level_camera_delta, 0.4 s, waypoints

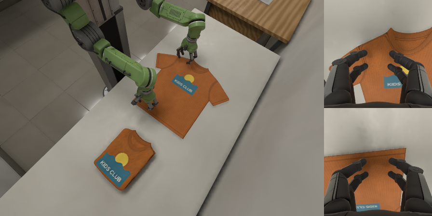R -26 770 334, 0 100 0, -75 0 66, 50, tips 18 -33 147, 18 33 147, -18 33 147, -18 -33 147. L 211 770 653, 0 100 0, 75 0 -66, 50, tips 18 33 146, 18 -33 146, -18 -33 146, -18 33 146. Base. Camera 1622, 7 93 36, 100 -8 0

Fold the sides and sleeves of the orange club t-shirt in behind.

R500508499500490500501t500500500i500500500m500500500r500500500 L500509500500491500501t500499499i500500500m500500500r500500500 B500500500
